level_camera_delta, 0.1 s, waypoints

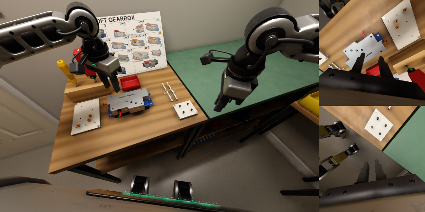R 191 286 227, 0 100 0, 37 0 93, 18. L -181 295 325, 0 100 0, -88 0 47, 40. Base. Head 6 52. Camera 437, 0 79 62, 100 0 0

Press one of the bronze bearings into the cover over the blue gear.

R501500500500500500500 L501500500500500500500 B502500582 E497500
